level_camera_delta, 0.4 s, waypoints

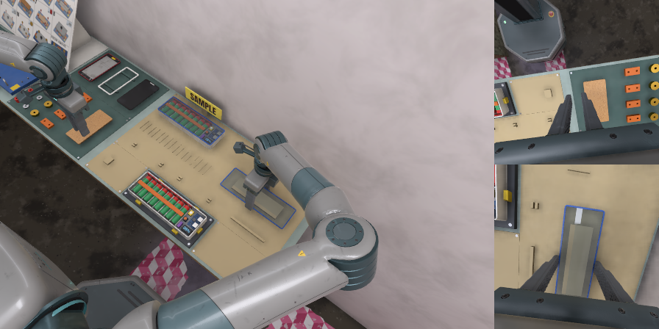R 121 930 476, 0 100 0, 60 0 80, 81. L -425 858 639, 0 100 0, -80 0 60, 22. Base. Camera 949, 8 84 53, 100 -9 0

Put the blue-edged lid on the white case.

R491476498500500500492 L500500500500500500500 B500500500
